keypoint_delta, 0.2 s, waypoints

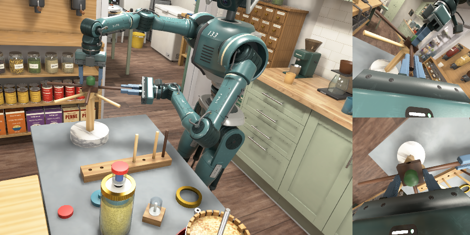R -272 452 1075, 1 100 0, 99 -1 15, 59. L -143 472 1096, -99 2 -15, -14 -50 86, 11. Base. Camera 1518, 7 46 89, 99 -16 0

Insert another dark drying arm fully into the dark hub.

R500500500510500502491500499 L500500500498492514503508486 B500500500
